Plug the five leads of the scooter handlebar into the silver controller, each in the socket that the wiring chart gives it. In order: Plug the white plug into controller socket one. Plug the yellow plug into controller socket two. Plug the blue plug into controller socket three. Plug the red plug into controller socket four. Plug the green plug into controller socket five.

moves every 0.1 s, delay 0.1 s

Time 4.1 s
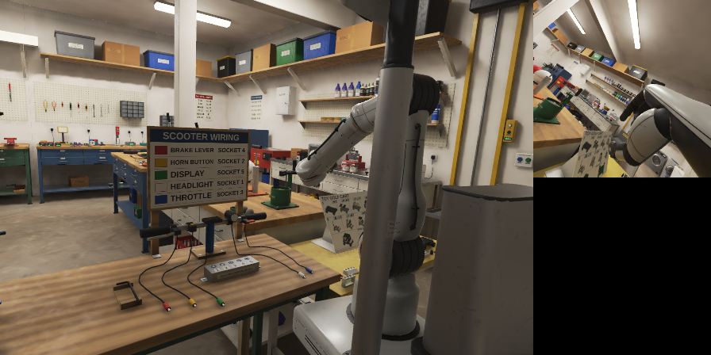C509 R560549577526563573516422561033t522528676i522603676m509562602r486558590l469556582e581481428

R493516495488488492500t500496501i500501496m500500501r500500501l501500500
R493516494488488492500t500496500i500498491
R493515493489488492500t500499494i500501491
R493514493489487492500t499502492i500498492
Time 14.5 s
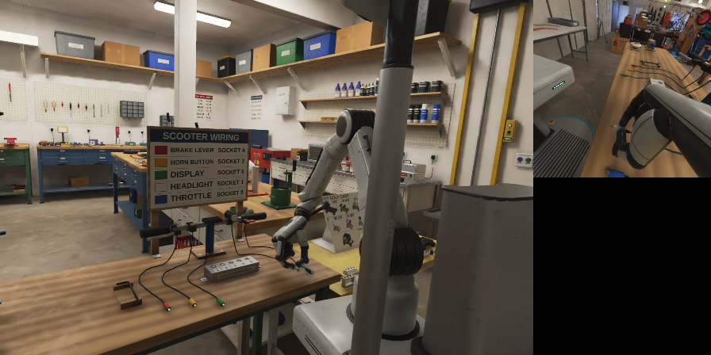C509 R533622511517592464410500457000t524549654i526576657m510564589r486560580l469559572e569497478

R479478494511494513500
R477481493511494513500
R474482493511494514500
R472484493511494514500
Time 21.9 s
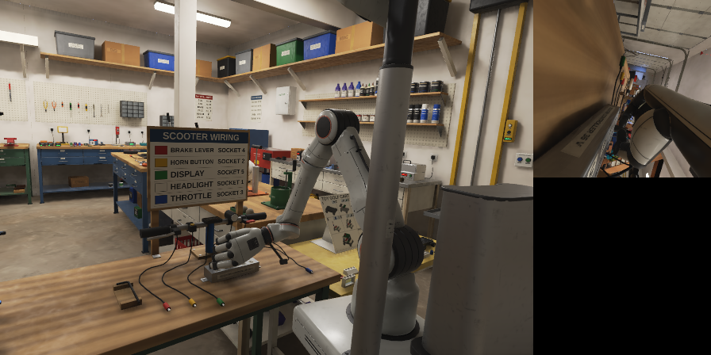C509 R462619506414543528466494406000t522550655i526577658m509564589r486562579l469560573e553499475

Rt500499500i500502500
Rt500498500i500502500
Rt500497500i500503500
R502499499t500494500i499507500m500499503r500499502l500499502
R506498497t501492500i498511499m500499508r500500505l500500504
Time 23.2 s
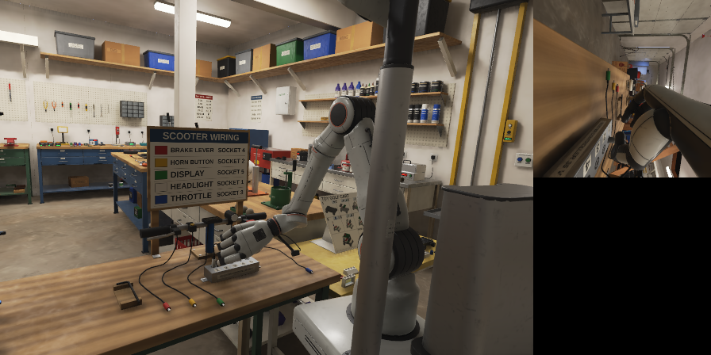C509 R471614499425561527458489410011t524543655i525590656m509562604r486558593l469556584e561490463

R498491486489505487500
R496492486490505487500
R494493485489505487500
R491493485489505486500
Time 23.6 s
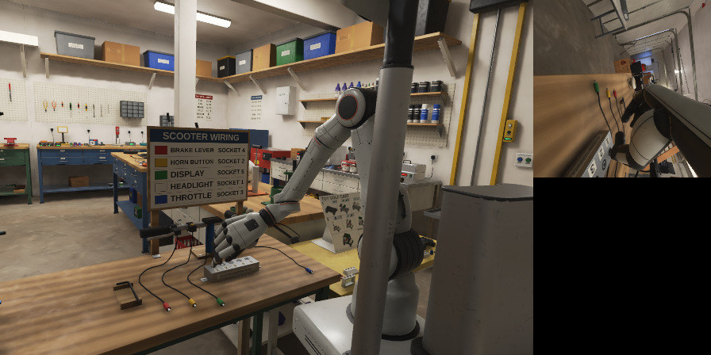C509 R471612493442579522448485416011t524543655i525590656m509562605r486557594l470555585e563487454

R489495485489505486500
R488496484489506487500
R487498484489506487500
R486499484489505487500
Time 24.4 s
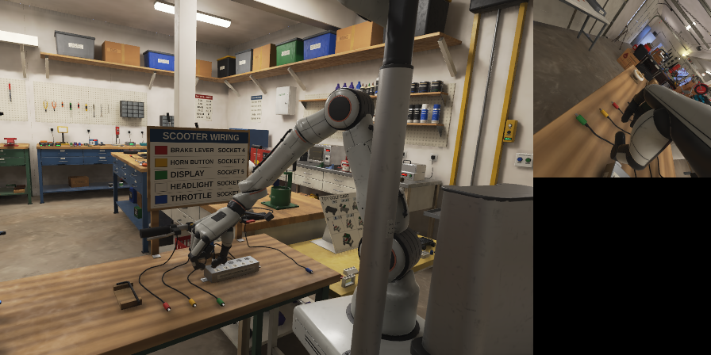C509 R462612478483599499429487431011t524543655i525590656m509562605r486557594l470555585e554489452

R485507488489505487500
R486508489489505488500
R487510490489506488500
R489511491490506487500
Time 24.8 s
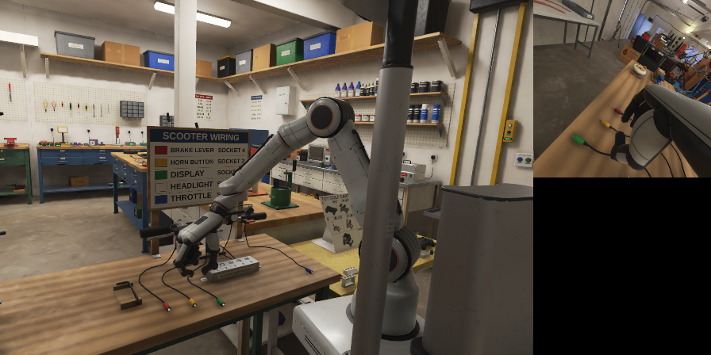C509 R456615472504599483421492439011t524543655i525590656m509562605r486557594l470555585e543495457

R490513493490506487500
R493514496489506488500
R496514497490505489500
R499508499494503493500
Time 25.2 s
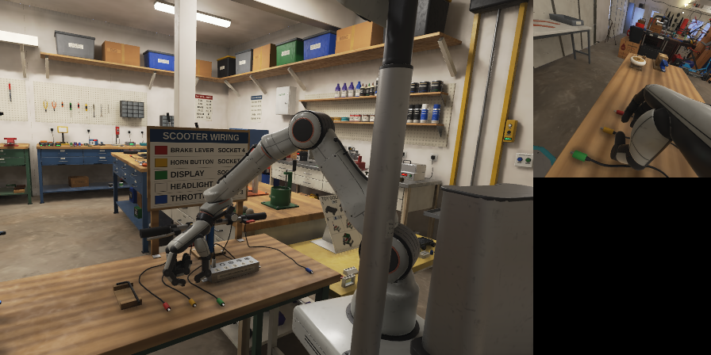C509 R452621468522592467416501446011t524543655i525590656m509562605r486557594l470555585e533503463

R501502499
hold
hold
R504505494
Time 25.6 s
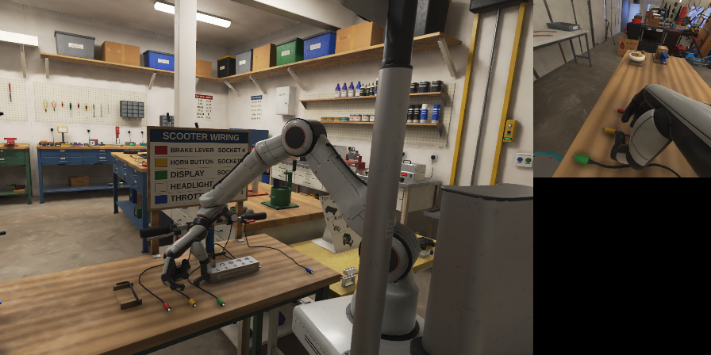C509 R452623467527588462414504449011t524543655i525590656m509562605r486557594l470555585e530507465

R507511488
R508515486500501500500
R507516489
R505514494
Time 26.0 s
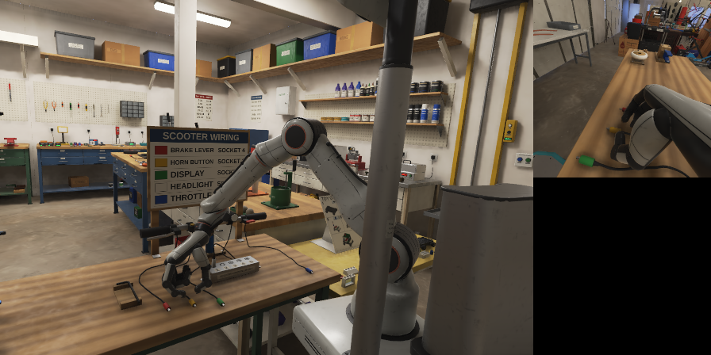C509 R454627463527588461414504449011t524543655i525590656m509562605r486557594l470555585e530507464

R503510497
hold
R501500500
Rt500503500i500498501
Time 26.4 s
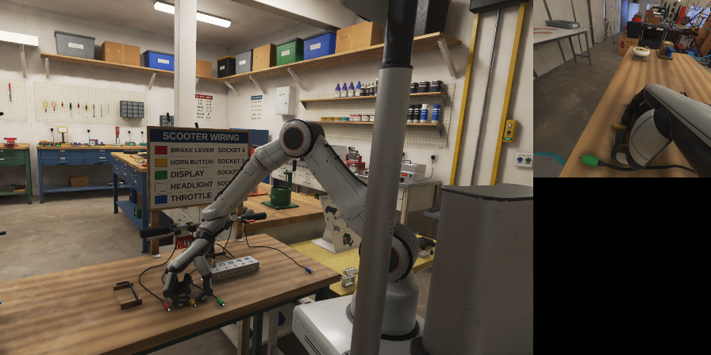C509 R455632462526588461414503449011t524543655i525590656m509562605r486557594l470555585e528508464

Rt500505500i500496501
Ri500495501
Rt500503500i500495500
Rt500502500i501495500
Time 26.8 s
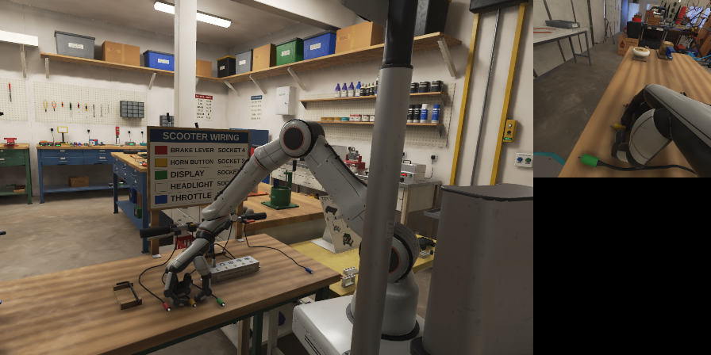C509 R455632462526588461414503449005t524547655i525586657m509562605r486557594l470555585e528508464

Rt500503500i501494500
Rt500503500i501495500
Rt500504500i500495500
Rt500501499i500498499
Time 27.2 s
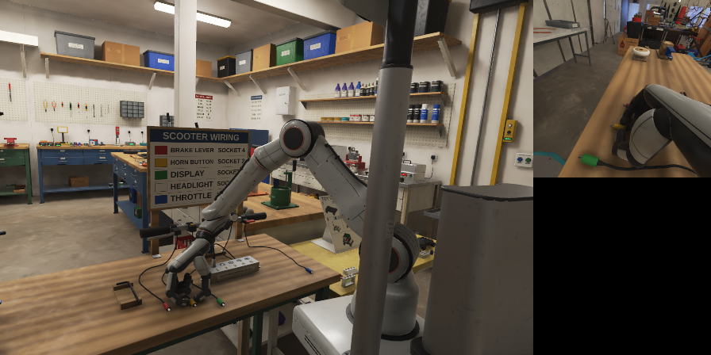C509 R455632462526588461414503449000t524550655i526581657m509562605r486557594l470555585e528508464

Rt500503498i500497498m500500498r500501498l500501498
Rt501505496i501495496m500499495r500500496l501500496
Rt501504497i501496497r500500496l501501496
Rt500502499i500498499m500500495r500500496l501501496
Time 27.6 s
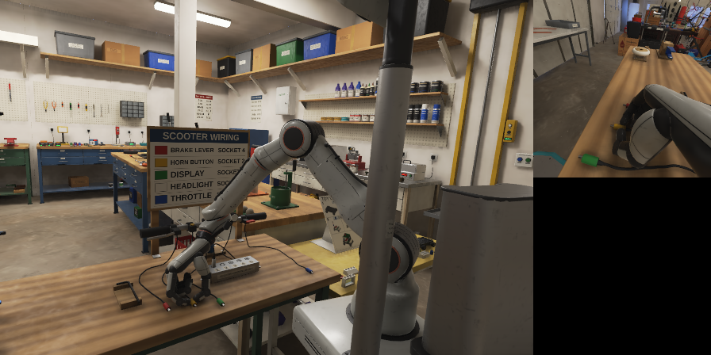C509 R455632462526588461414503449000t524551654i526579656m509561602r486557591l470556582e528508464

Rt500501500i500499500m500500495r500500496l500501496
Rr500501496
Rm500501497l500501497
Rt500503499i500497499r499502498l500501499
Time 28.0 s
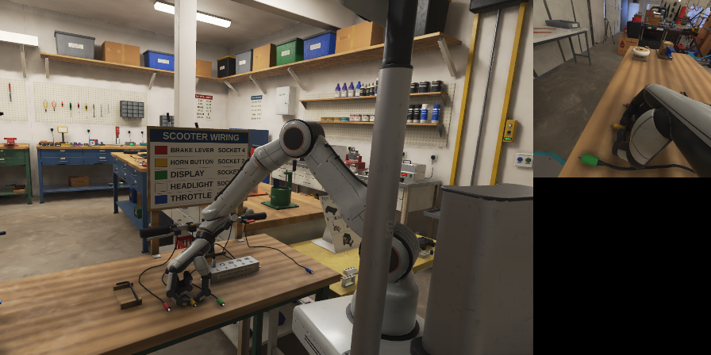C509 R455632462526588461414503449000t524550654i526580657m509561596r486557586l470557577e528508464

hold
R501494499
R502489500500500501500
R503482502501499502500
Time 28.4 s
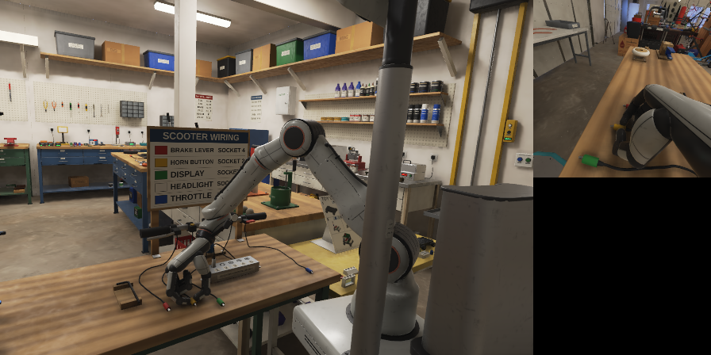C509 R455631462526588461414503449000t524550654i526579657m509562595r486559584l469558577e529507464

R504476503503499503500
R506474505506497508500
R508475507509495512500
R509477509510495513500
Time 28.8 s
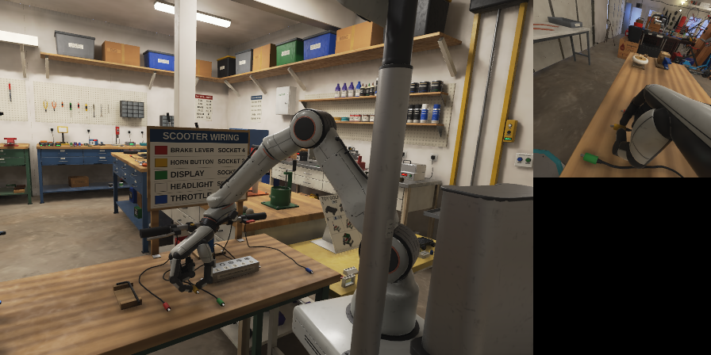C509 R456621464519593468416499446000t524550654i526579657m509562595r486559584l469558577e535501461

R510478510510495513500
R511481513510495514500m500500499l501500499
R511483515510495514500l501500500
R512485516511494513500
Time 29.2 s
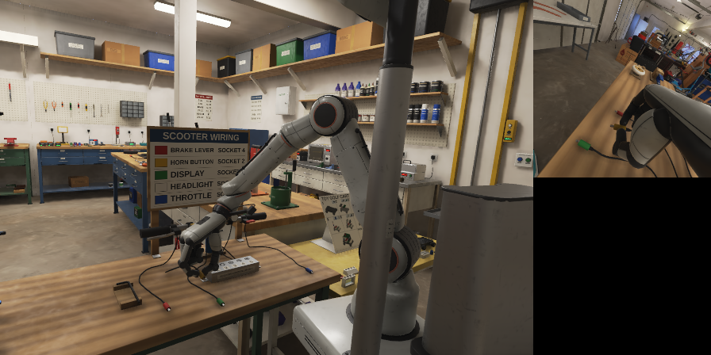C509 R459613471499599484421489440000t524550654i526579657m509562594r486559584l470558576e546492455

R513487517511495513500
R513490518510495513500
R513491519510495513500m500500501
R513493520510495513500t501504499i501497498
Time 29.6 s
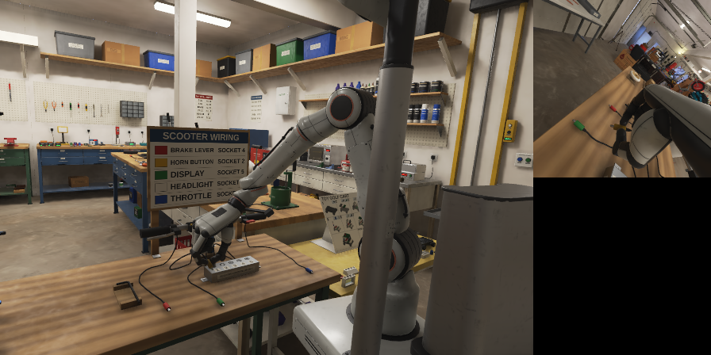C509 R463608479479598498429484432000t524550654i526579657m509562594r486559584l470558576e556488451

R513495520511495514500i501496498m500501499r500501498l500500499
R513497521511495514500
R512499521511495513500m500501498l500500498
R511500521511495513500t500504498m500500498r500501498
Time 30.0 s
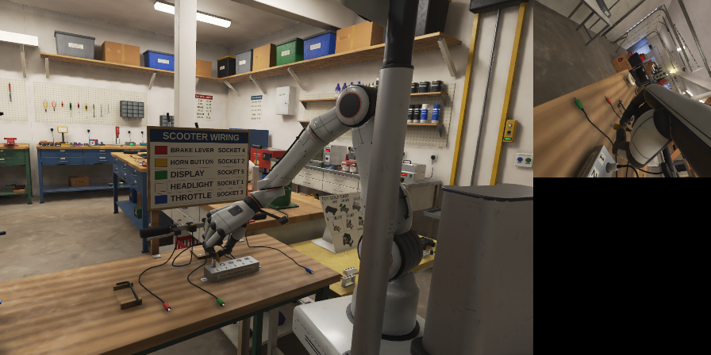C509 R467606490458590511438481424000t524550655i526579657m509563593r486559583l469558576e562486451

R510502520510495513500t501505498i501495498m500500497r500501498l500501498
R509503520510495513500t500503499i500497499
R508505520511495513500t500504498i500496498m500500499
R506506519511495514500t500503499l501500500
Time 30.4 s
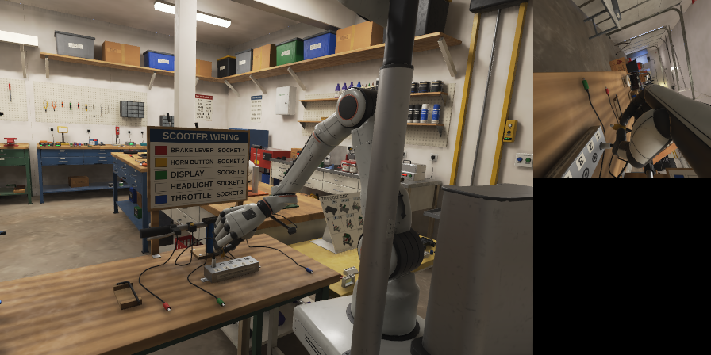C509 R469606499439577520449481416000t524550655i526579657m510563590r486560581l469559573e563487455

R505508518511495514500i501497499m500500502r500500501l501499501
R503510517511495513500i501497498
R501511516511495513500
R498512514510495514500i500497499m500500501r500500501l501500501
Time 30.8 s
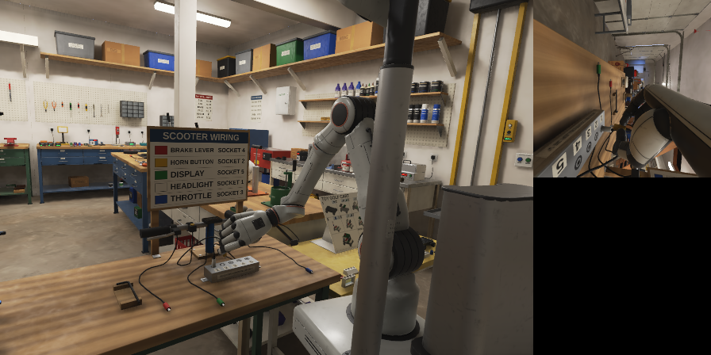C509 R470609507423558525460485410000t524550655i526579657m510563592r486560582l469558574e561491464

R497511512509496513500m500500502
R499507507506498508500t501503499i500497499r500499502l501500501
hold
Rl500499501
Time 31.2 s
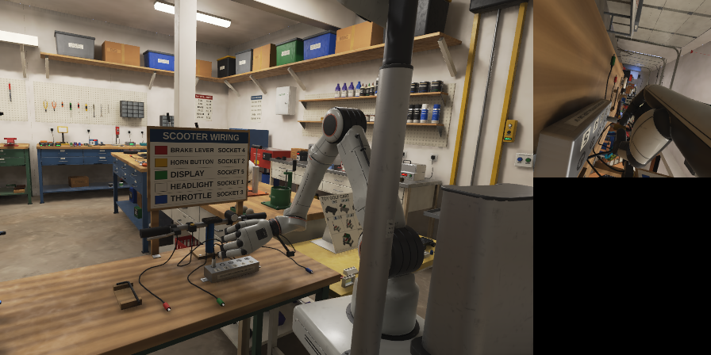C509 R468612512413543526467489406000t524550655i526579657m510563594r486559583l470558575e558498475

hold
hold
R500502499
R500506499501500499500
R501507499
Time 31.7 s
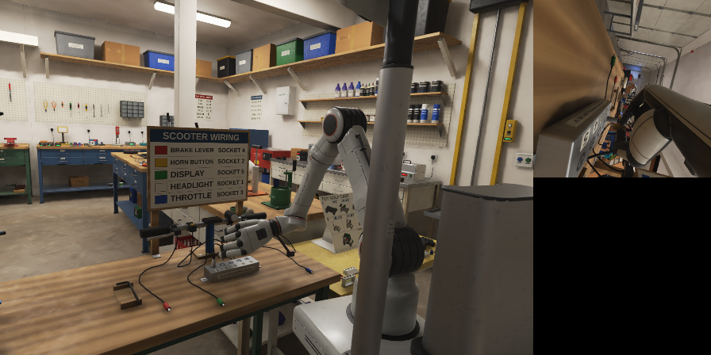C509 R468612512414543526466489406000t524550655i526579657m510563594r486559584l469557576e558498476

R501505499
R501504500
R501503500
hold
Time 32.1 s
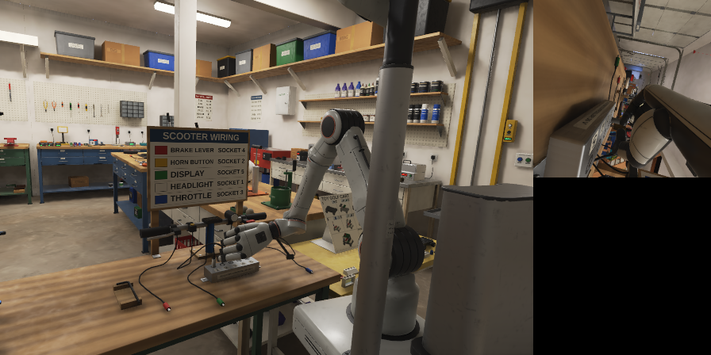C509 R468615512414543527466490406000t524550655i526579657m510563594r486559584l469557576e557499477

R501500499
hold
hold
R501500499t501504499i501496498m500499502r499500501l501500501
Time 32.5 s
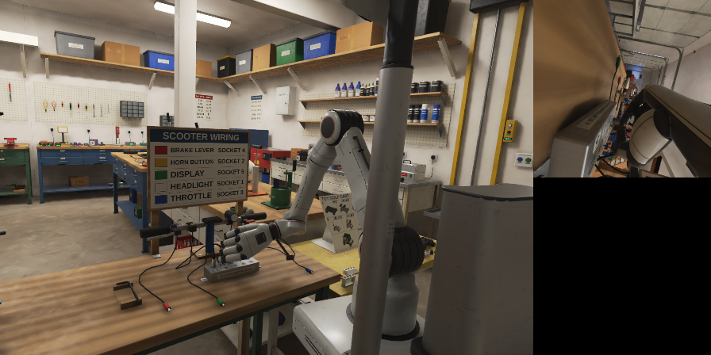C509 R468616512414543527466490406000t524551655i526579657m510563594r486559584l469557576e557500477

R501501500t501507497i502493496m500499501r499500500l501500500
R502501500t501510496i502490495m500500498r500501498l501501499
R502501499t502512494i502488493m500501496r500501497l500501497
R502502499t502515493i502486492r500501497
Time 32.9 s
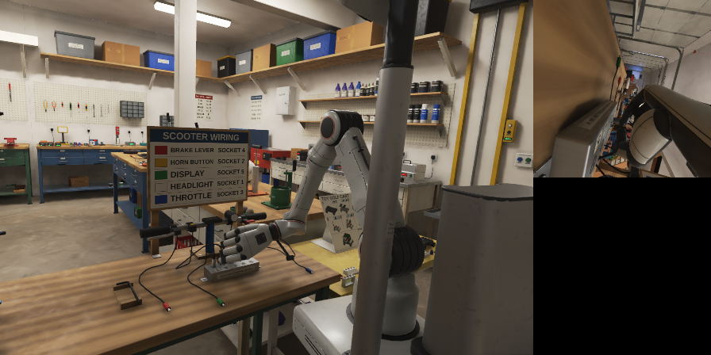C509 R468616512414543527466490406000t524551655i527579657m510562594r486559584l470557576e557500478

R502502499t503517492i503484491m500501497r500501497l500501498
R503502499t503519491i504482490
R503503499t503521489i504480488l500501499
Ri505479486r499501499
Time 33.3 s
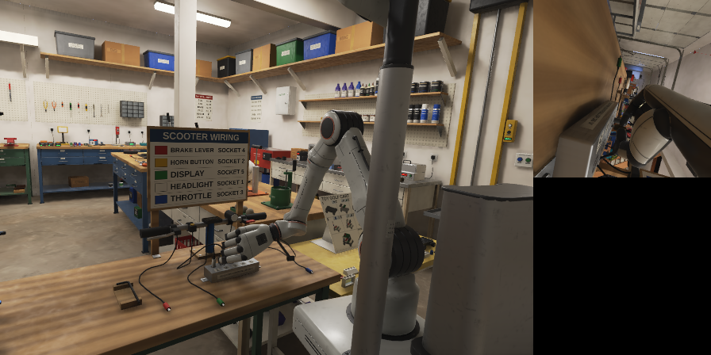C509 R469617512414543527466491406000t524551655i526579657m510564590r486560580l469559573e557500478

R501503498
hold
R501503498
R501503499
